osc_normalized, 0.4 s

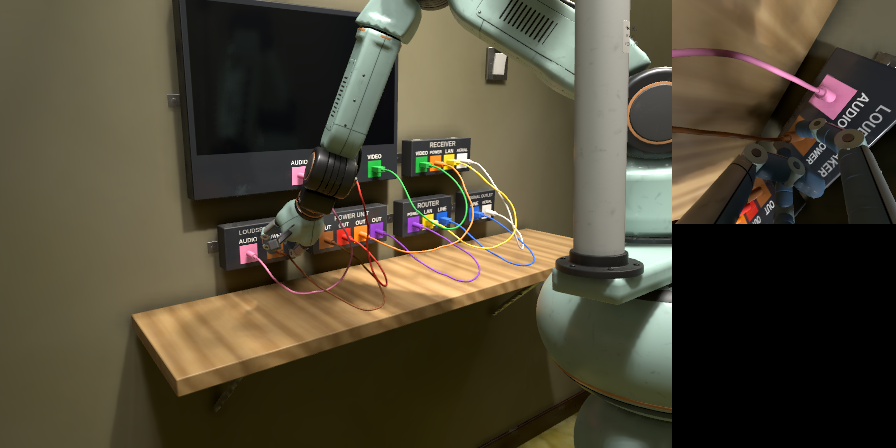R 519 303 891, 70 0 -71, 71 -1 70, 34, tips 0 28 102, 20 11 146, -20 11 147. Base. Camera -368 763 1171, 81 -54 -22, -56 -83 -1

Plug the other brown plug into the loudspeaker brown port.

[-0.280, 0.045, 0.176, 0.000, 0.000, 0.000, 0.53, 0.000, 0.000, 0.000, 0.000, 0.000, 0.000, 0.000, 0.000, 0.000, 0.000, 0.000, 0.000]
